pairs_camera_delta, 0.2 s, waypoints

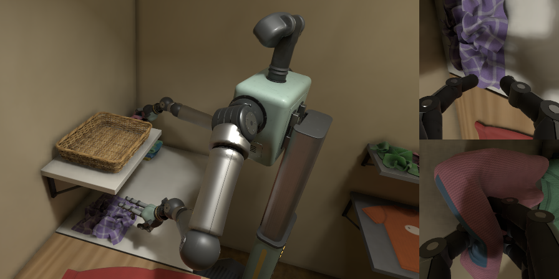R -414 -119 1621, -79 30 53, 51 80 31, 4, tips 0 -11 144, 23 4 145, 0 11 148, -23 3 145. L -298 337 1156, -73 36 58, 54 82 17, 24, tips 0 22 145, 23 -99 132, 0 -20 146, -23 -102 129. Base. Camera 1833, 13 -84 -53

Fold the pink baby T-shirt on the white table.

R: position x=-2 y=+6 z=+5 rotation rx=-0.1 ry=+0.3 rz=+0.2 grip=-4 thumb thumb_x=+0 thumb_y=+13 thumb_z=-6 index index_x=+0 index_y=-4 index_z=-1 middle middle_x=+0 middle_y=-12 middle_z=-4 ring ring_x=+0 ring_y=-3 ring_z=-2 | L: position x=+0 y=+1 z=-1 rotation rx=-0.1 ry=+0.5 rz=+0.4 grip=+1 thumb thumb_x=+0 thumb_y=+0 thumb_z=+0 index index_x=+0 index_y=-4 index_z=-4 middle middle_x=+0 middle_y=+0 middle_z=+0 ring ring_x=+0 ring_y=+0 ring_z=+0 | base forward=+0 left=+0 turn_left=+0.0
